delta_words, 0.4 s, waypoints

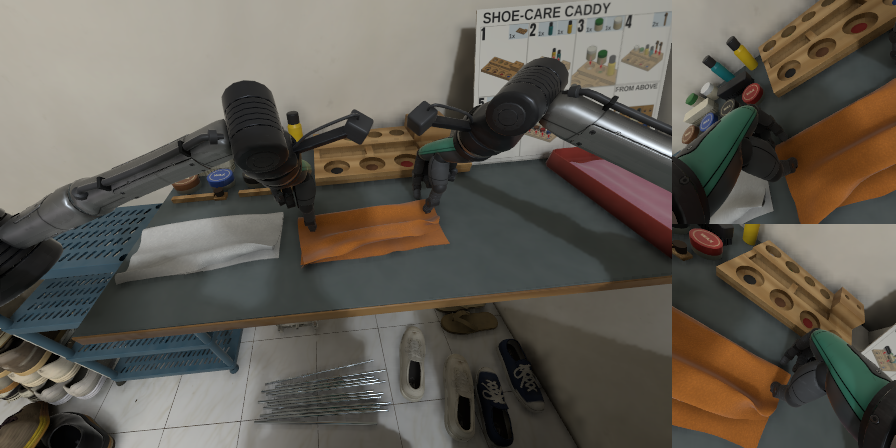R 144 292 368, -10 99 -7, -15 6 99, 17, tips 15 24 124, 15 69 125, 7 43 74, -10 40 66, -21 39 60. L -61 290 331, 10 99 -4, 14 -6 -99, 17, tips 15 -25 125, 15 -69 125, 7 -44 74, -10 -40 66, -22 -39 59. Base. Head 14 30. Camera 313, -4 68 73, 100 6 0

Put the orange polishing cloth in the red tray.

R down 5 tipaway 0t500500500i500500500m500500500r500500500l500500500 L down 6 open 1t500500500i500499501m500500499r500500499l500500500 B500500500
